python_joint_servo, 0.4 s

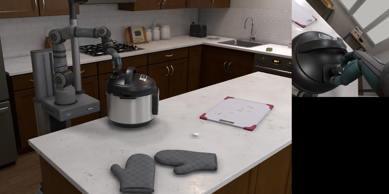R joints -26 -12 5 102 -23 61 43, 410 160 312, 0 0 -100, 100 -9 0, 45, tips 12 10 104, 18 68 105, 3 68 105. Torso joints 597. Base. Camera 1876 -872 753, -72 61 -33, 65 76 0
arm.servo_j([-0.460, -0.212, 0.091, 1.785, -0.404, 1.068, 0.752])
arm.gripper.move(0.045)
arm.move_thumb(0.012, 0.010, 0.104)
arm.move_index(0.018, 0.068, 0.105)
arm.move_middle(0.003, 0.068, 0.105)
torso.move(0.597)
base.move(0.000, 0.000, 0.000)

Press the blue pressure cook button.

arm.servo_j([-0.486, -0.199, 0.004, 1.588, -0.237, 1.156, 0.396])
arm.move_thumb(0.012, 0.010, 0.105)
arm.move_index(0.018, 0.069, 0.105)
